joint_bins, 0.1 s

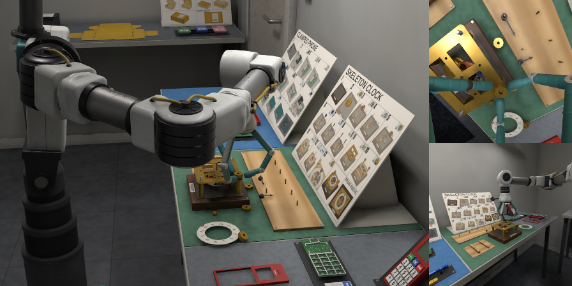R joints 91 55 -82 112 -93 94 -56, 472 -189 50, 0 -1 -100, 39 -92 1, 28, tips 0 -21 167, 18 10 168, -17 10 167. Torso joints 259. Camera 180 -1413 683, 17 91 -38, 98 -19 -1

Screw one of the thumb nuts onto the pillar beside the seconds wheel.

128 128 129 128 128 128 83 40 128 128 128 128 128 128 128 128 128 128
